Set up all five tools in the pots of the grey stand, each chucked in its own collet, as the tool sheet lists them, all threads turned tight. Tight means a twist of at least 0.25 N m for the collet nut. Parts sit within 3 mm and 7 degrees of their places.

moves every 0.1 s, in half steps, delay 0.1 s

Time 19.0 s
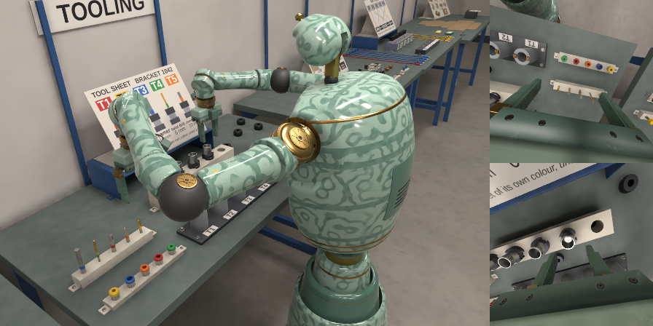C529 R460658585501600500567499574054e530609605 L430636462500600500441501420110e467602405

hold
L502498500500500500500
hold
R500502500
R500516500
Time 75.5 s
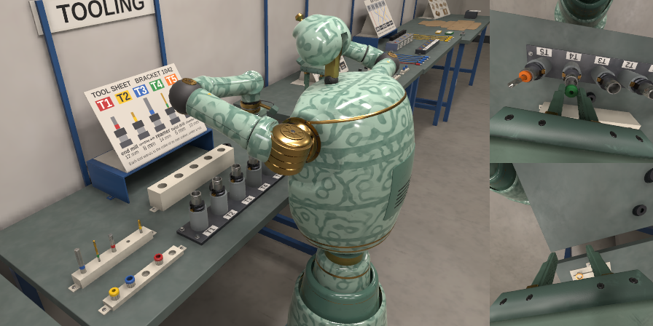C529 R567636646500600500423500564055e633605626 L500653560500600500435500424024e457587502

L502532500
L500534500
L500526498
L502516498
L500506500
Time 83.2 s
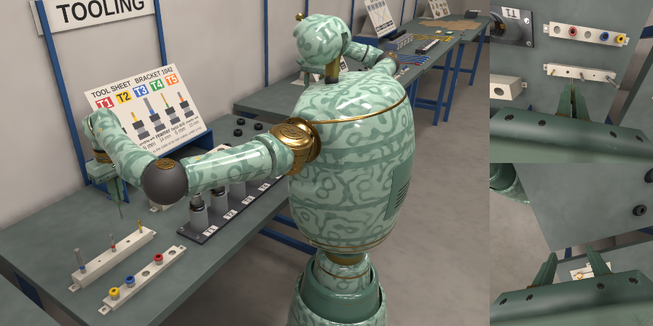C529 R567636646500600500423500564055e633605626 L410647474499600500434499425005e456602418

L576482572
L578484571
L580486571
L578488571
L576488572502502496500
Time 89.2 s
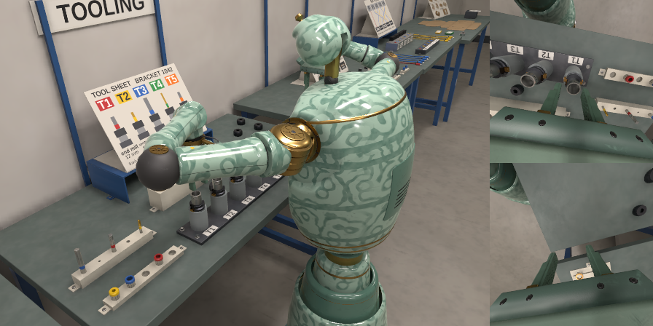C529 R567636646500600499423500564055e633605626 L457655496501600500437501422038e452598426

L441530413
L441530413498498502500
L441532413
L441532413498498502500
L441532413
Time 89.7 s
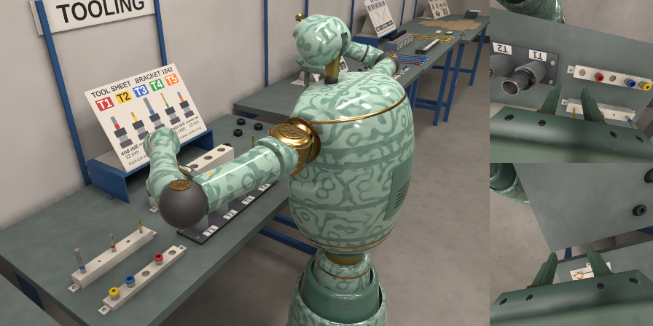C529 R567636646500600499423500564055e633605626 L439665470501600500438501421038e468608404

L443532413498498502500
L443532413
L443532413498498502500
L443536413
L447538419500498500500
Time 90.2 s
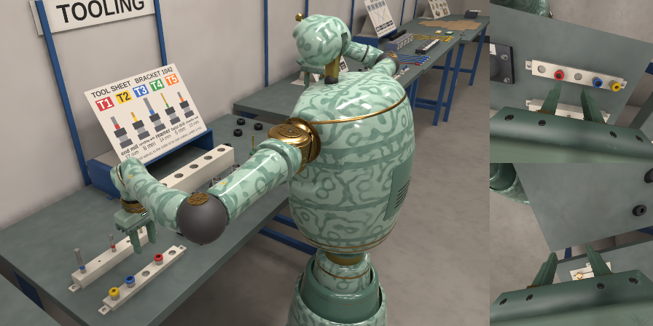C529 R567636646500600500423500564055e633605626 L424674447501600500440501420038e476610397

L458536436
L474532459498498502500
L487518481
L496506492
L500500498
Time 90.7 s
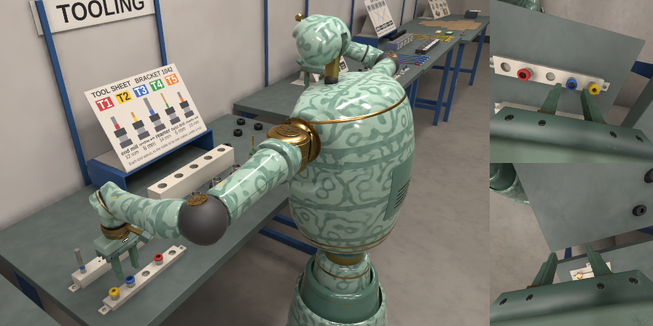C529 R567636646500600500423500564055e633605626 L417680437501600500441500419038e476610397

hold
L500502500
L502514500
L502526502500500502500
L500530500
L502526500
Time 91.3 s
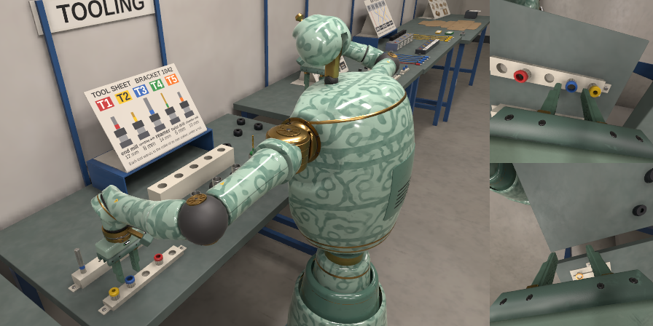C529 R567636646500600500423500564055e633605626 L418684437500600500441500419038e476610398

L502514500
hold
hold
L500498500500500500462
hold
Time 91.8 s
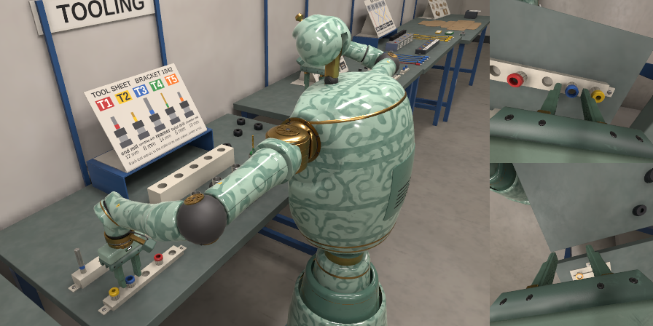C529 R567636646500600500423500564055e633605626 L418687437500600500441500419037e475610398

hold
hold
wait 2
L500474498
L502448500
L509424510
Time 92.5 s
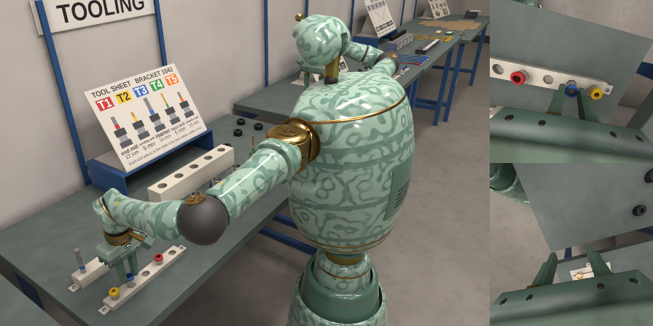C529 R567636646500600500423500564055e633605626 L418683437500600500441500419024e476610398

L516412525
L529418544
L542430560
L550444573
L555456581
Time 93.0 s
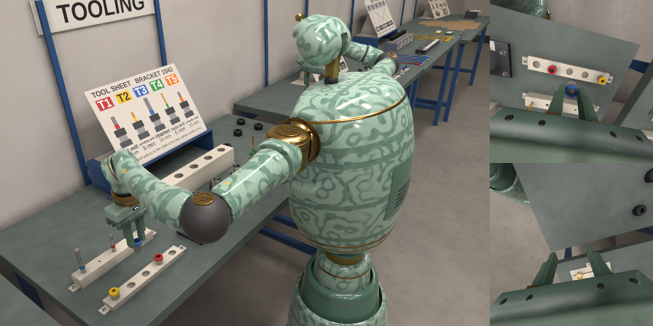C529 R567636646500600500423500564055e633605626 L425662448499600500441499419024e477609397

L559466585
L561472589
L561478589
L561482589502500498500
L561486591e447488553
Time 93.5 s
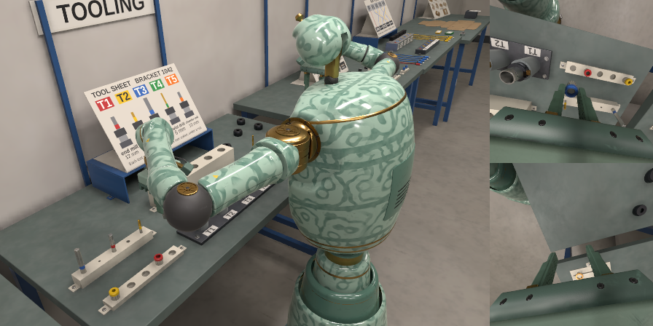C529 R567636646500600500423500564055e633605626 L441654472499600499441499419024e469607403

L561488589e444480565
L561488589
L561490591502500498500
L561492591
L561494589
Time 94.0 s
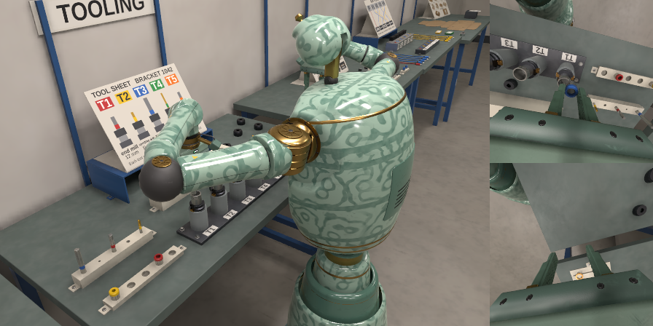C529 R567636646500600500423500564055e632605626 L457651497499600499441499419024e454602422

L561494589
L561496591502500498500
L561498591
L561498591
L561500589
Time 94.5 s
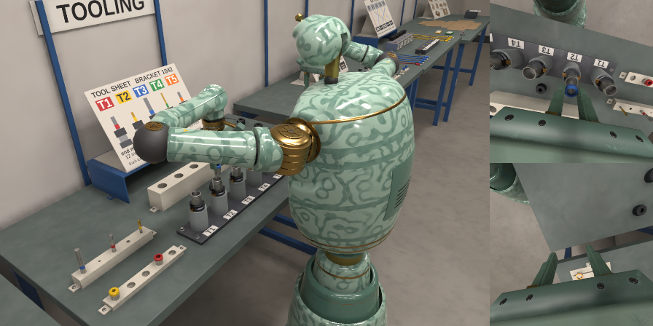C529 R567636646500600500423500564055e632605626 L475650524499600499441499419024e444595459

L559504585502502498500
L546512567
L531516544
L517510521
hold
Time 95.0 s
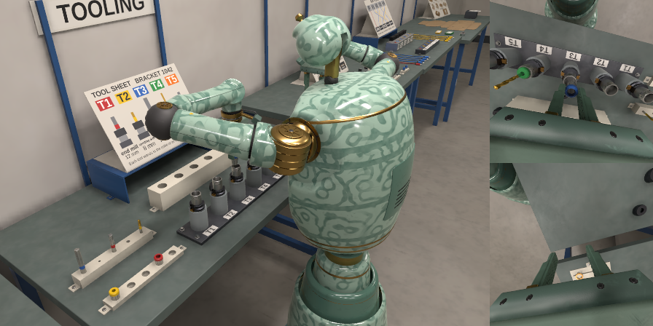C529 R567636646500600500423500564055e632605626 L485652540499600500440499420024e446593478

L502500500
hold
L500502500
L500512498
L500524498500500498500
L500532498e496530500
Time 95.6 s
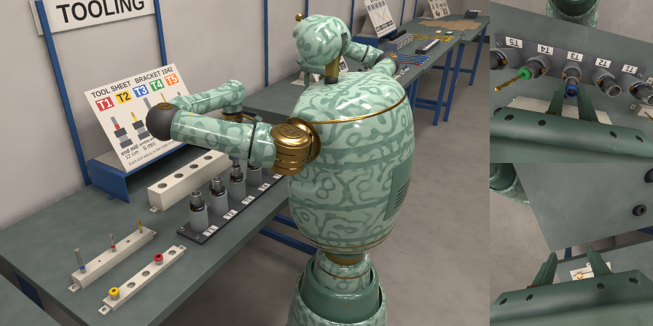C529 R567636646500600500423500564055e633605626 L485654540500600500440500420024e446595479

L500532498e496532500
L502526500
L502516500
hold
L500506498
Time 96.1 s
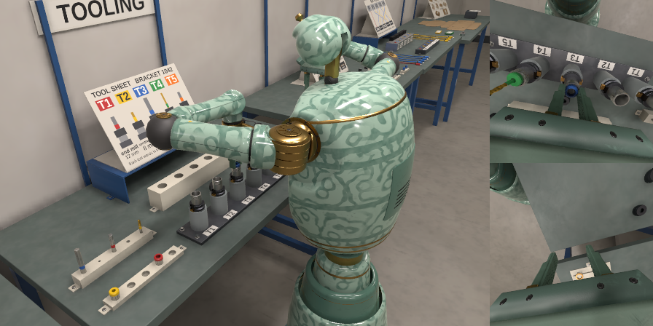C529 R567636646500600500423500564055e633605626 L485661540500600500440500420024e445601479

hold
hold
L500506500498500500514
hold
hold
hold
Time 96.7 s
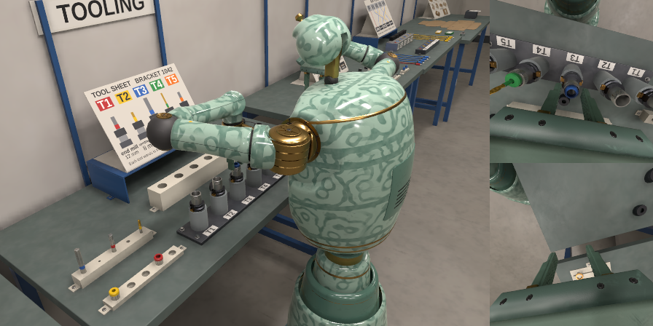C529 R567637646500600499423500564055e633605626 L485662540500600499440500420038e445601480

L496488494
L487472487
L468468470500500500494
L443478447500502500500
L428488432
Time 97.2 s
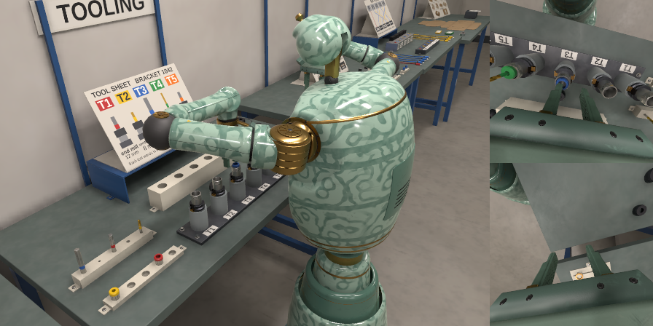C529 R567636646500600499423500564055e633605626 L480657535501600500440500420032e444598474

L424494426500502502500
L422496429500502502500e504522396
L422498429498504500500e510524403
L422500427498504500500e519512411
L422502429498502502500e523510414
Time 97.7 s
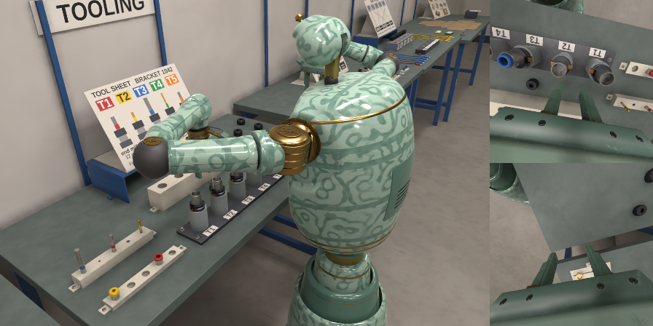C529 R567636646500600499423500564055e633605626 L458655515501600500438501422032e444602446

L422502429498502502500e524514428
L422502429498502502500
L422502429500502502500
L422502427498504502500
L422502427
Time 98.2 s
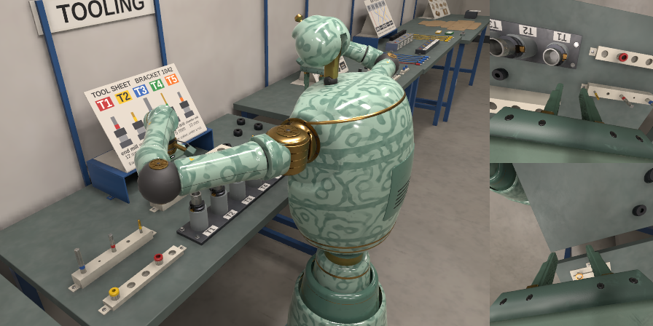C529 R567636646500600499423500564055e632605626 L437656494501600500436501423032e452606425

L420502429498502502500
L420504429
L422504429500502502500
L422504429500504502500
L420506429
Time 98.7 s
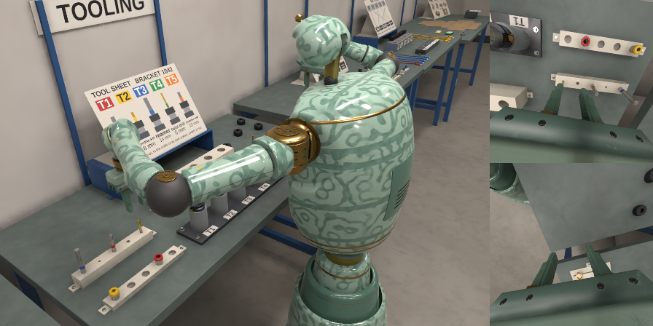C529 R567636646500600499423500564055e632605626 L415657474501600500434501425032e457607416

L420506429498502502500
L420508429498502502500
L422510429498502502500
L424512430498504502500
L434514442
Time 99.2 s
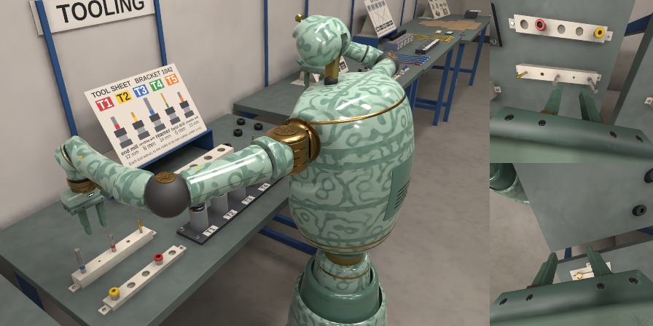C529 R567636646500600500423500564055e632605626 L392660452501600500431501427032e455609419

L451518457
L471514476e491498517
L489508491
hold
hold
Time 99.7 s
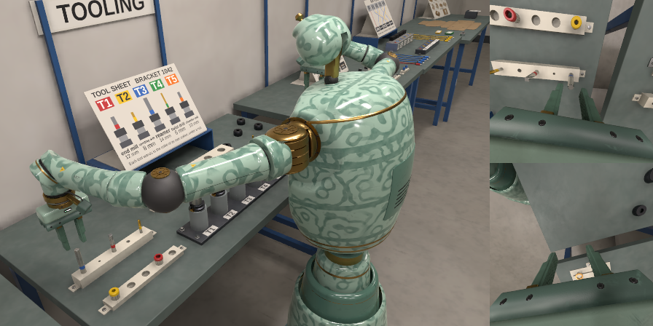C529 R567636646500600500423500563055e633605626 L385663446501600500431500428032e453609422

L498498502
hold
hold
hold
L500520502
L498540504502500500500
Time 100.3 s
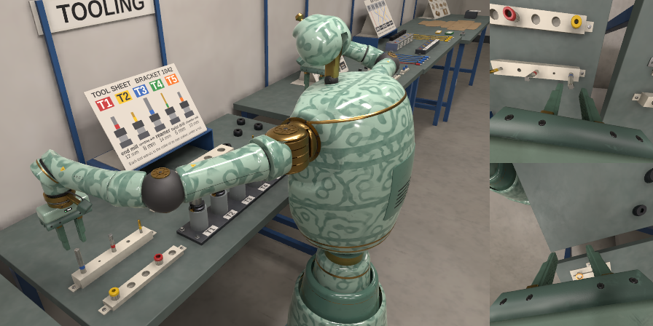C529 R567636646500600500423500564055e633605626 L385663446500600499431500428032e453609422

L498548502
L500548500
L502544500
L502536500
L500522498
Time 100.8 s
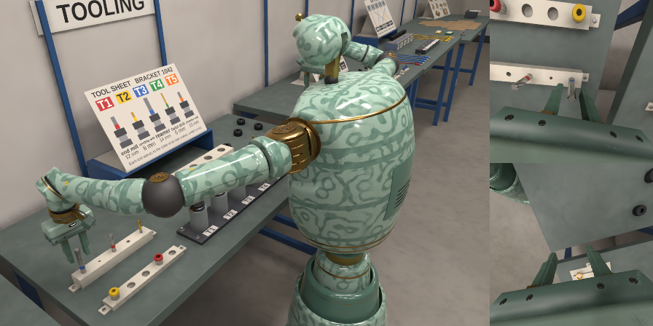C529 R567636646500600500423500564055e633605626 L384675446501600500431500427032e453613423

hold
hold
L502498500500502500468
hold
hold
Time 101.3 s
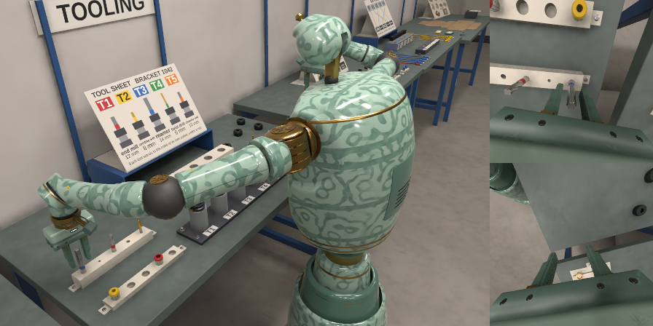C529 R567636646500600500423500564055e633605626 L384678446501600500431500428028e453614424

hold
hold
hold
L500474500
L502446502
L511426509
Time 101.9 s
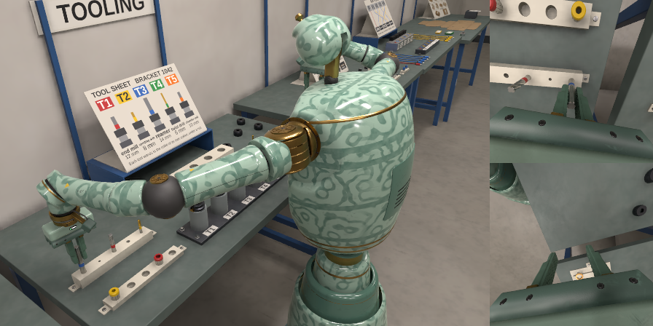C529 R567636646500600500423500564055e633605626 L384672446500600500431500428013e453613423

L523418521500498500500
L542424538
L561438554
L572450564
L578460567
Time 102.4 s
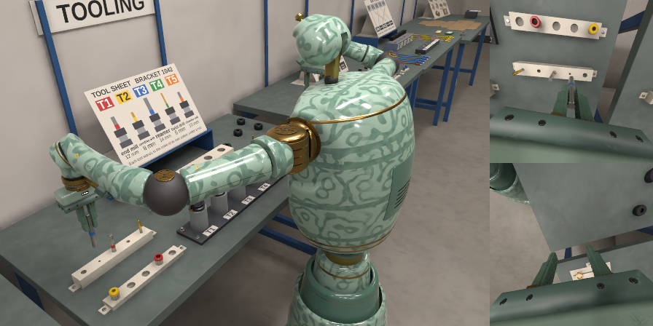C529 R567636646500600500423500564055e633605626 L397654458499600500431499427013e457607417

L578468569
L580474571
L582478573
L582478573e491482513
L580480571
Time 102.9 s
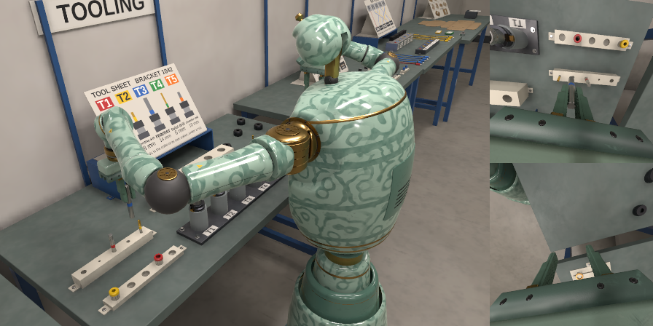C529 R567636646500600500423500564055e633605626 L416647476499600499431499428013e457606416

L582482571502500498500
L582484573
L582486573
L582486573
L584488573502502496500
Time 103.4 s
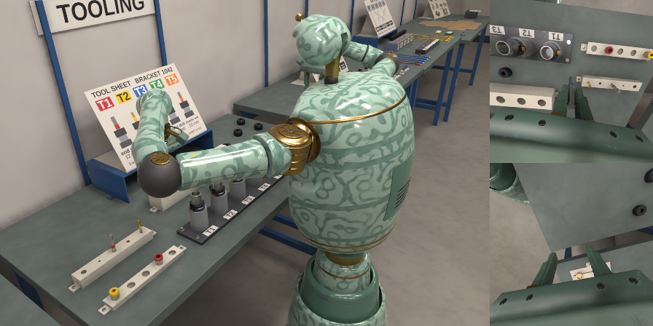C529 R567636646500600500423500564055e633605626 L438643496499600500431499427013e452601424

L582488571
L582488571
L582488571
L582490573
L582492573
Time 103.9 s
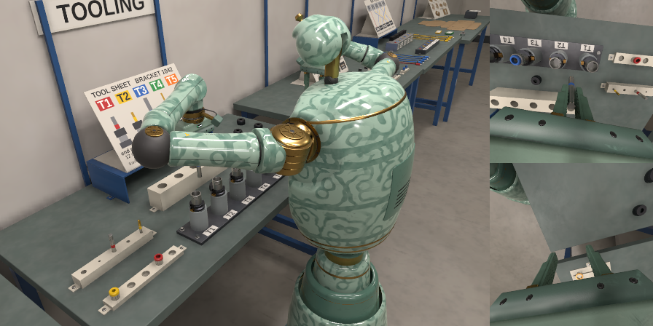C529 R567636646500600500423500564055e633605626 L460640516500600500431500428013e446594443

L582494571
L580496571
L576498570
L561504554e509498578
L542510536e507506554
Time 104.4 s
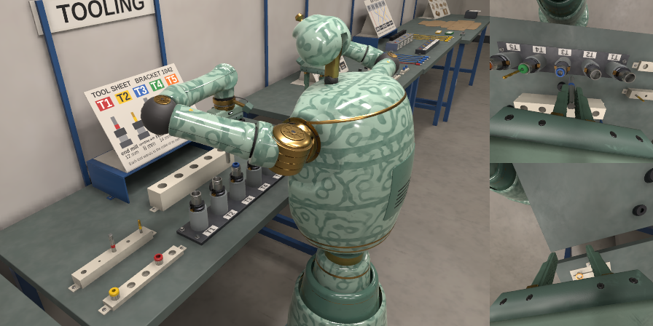C529 R567636646500600500423500564055e633605626 L481639536499600500431499428013e446586470

L523508517
L508502506500500498500
hold
hold
L500508500
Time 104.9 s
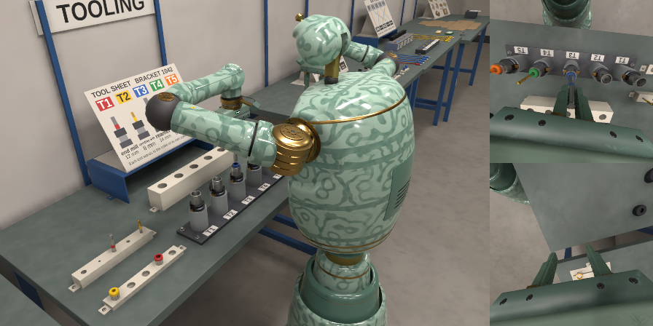C529 R567636646500600500423500563055e633605626 L485641539500600500431500428013e447587477

L502518502
L502520500
L500520500
L502528500
L502536498502500500500
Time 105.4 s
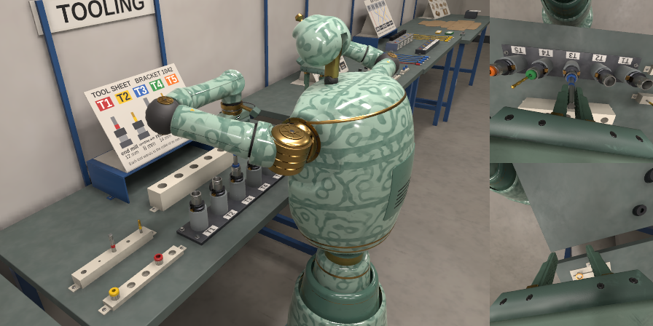C529 R567636646500600500423500564055e633605626 L485647540500600500431500428013e446591478

L500532498
L500522500
L502510500
hold
hold
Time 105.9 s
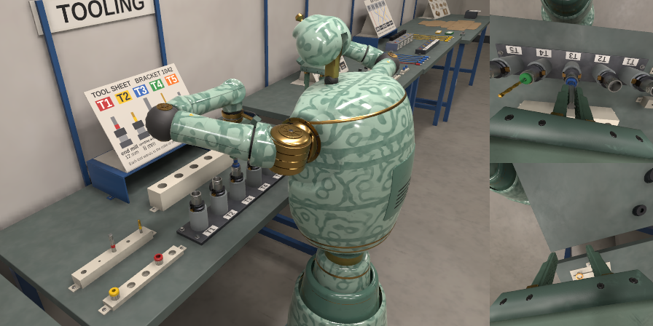C529 R567636646500600500423500564055e633605626 L485652540499600501431500428013e446595478

L500504500500500498519
hold
hold
L502500498
L502494498
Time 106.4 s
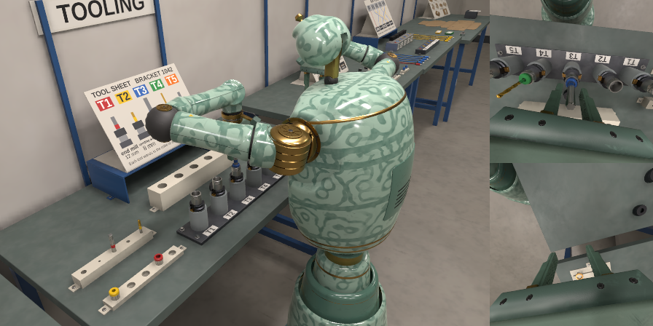C529 R567636646500600499423500564055e633605626 L485653540500600500431500428032e445595479

L500472498
L498448496
L487434483e504460474
L476436463498498500506e499466452
L458468438e494490424
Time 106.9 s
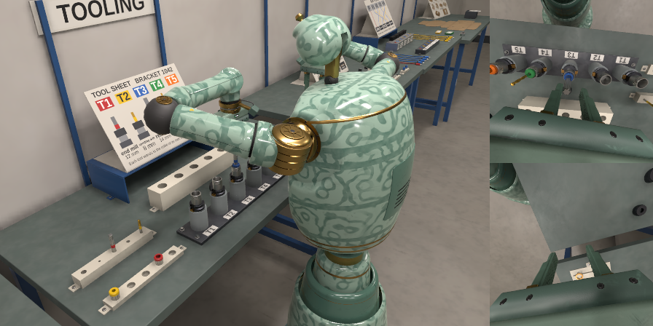C529 R567636646500600499423500563055e633605626 L482639536500600500431501427036e446587472

L445502419500498500500e490516398
L443520411500496500500e496530392
L443526411e504536392
L443528413498498502500e512538393
L443530411498498502500
